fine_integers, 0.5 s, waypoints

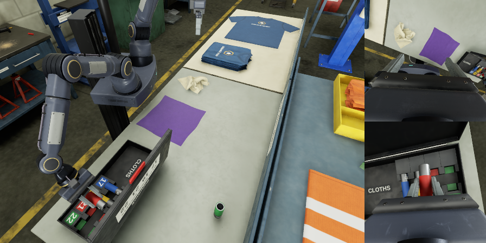R 116 -766 93, 49 -16 -86, -41 -91 -7, 31. L 442 -61 473, 0 0 -100, 0 -100 0, 110. Base. Camera 487 -1035 855, -9 68 -73, 99 12 -1
11575,-76639,9313,29108,-6513,8266,3108,44159,-6130,47266,-31403,2,29,11000,0,0,0

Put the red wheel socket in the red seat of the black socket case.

10523,-79215,7306,28570,-4983,8971,0,44146,-6100,47257,-31403,0,12,11000,-1,3,0
